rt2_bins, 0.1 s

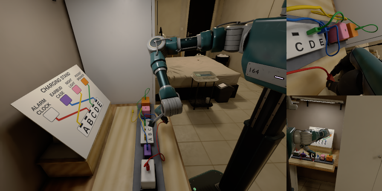R 363 -216 81, -38 -12 -92, 22 -97 4, 2, tips 16 36 125, 15 62 127, 7 44 65, -10 42 58, -22 41 52. Base. Camera 628 283 556, -25 -84 -49, -95 31 -5

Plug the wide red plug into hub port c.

0 131 130 131 130 109 112 255 128 128 128 128 128 128 128 128 128 128 128 128 128 128 128 128 128 128
